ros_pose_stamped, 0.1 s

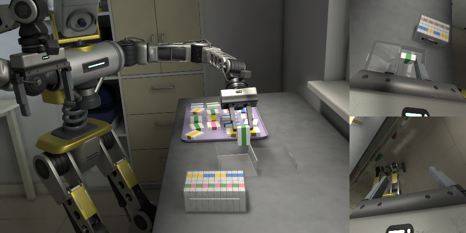R 316 -342 309, 0 0 -100, 0 -100 0, 110. L 594 108 128, 40 -58 -71, -83 -56 0, 37. Base. Camera 1012 -797 518, -56 76 -33, 82 57 -8
right_pose: {position: {x: 0.3160, y: -0.3419, z: 0.3086}, orientation: {x: 1.000, y: 0.000, z: 0.000, w: 0.001}}
right_gripper: {position: 0.1100}
left_pose: {position: {x: 0.5942, y: 0.1080, z: 0.1282}, orientation: {x: 0.815, y: -0.435, z: 0.339, w: 0.178}}
left_gripper: {position: 0.0374}
base: {forward: 0.0000, left: 0.0000, turn_left: 0.000}

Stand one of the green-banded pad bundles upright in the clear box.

right_pose: {position: {x: 0.3162, y: -0.3421, z: 0.3085}, orientation: {x: 1.000, y: 0.000, z: 0.000, w: 0.001}}
left_pose: {position: {x: 0.6039, y: 0.0903, z: 0.1207}, orientation: {x: 0.815, y: -0.435, z: 0.338, w: 0.178}}
left_gripper: {position: 0.0364}
base: {forward: -0.0001, left: 0.0000, turn_left: 0.000}
